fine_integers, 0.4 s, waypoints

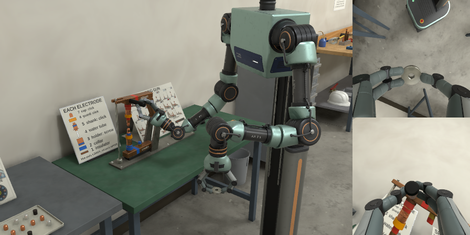R 502 -368 341, 66 -51 55, -75 -42 50, 14, tips 0 -16 144, 12 13 147, -12 17 147. L 413 332 236, 0 0 -100, -86 51 0, 28, tips 0 25 130, 12 -21 131, -12 -20 131. Base. Camera 906 1332 940, -31 -88 -36, -94 33 -1
50199,-36785,34055,11237,-25,16654,1395,0,-1572,14407,1151,1347,14689,-1151,1719,14674,41281,33194,23569,-15477,27315,55,2823,0,2462,12974,1151,-2128,13057,-1152,-2015,13054,0,0,0

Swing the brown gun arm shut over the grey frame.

50891,-36201,32919,11468,616,16408,0,0,1096,12956,1151,-1082,13422,-1151,-940,13492,41210,33237,23608,-15480,27318,28,1336,0,945,12248,1152,-824,12442,-1152,-715,12358,-4,-4,1
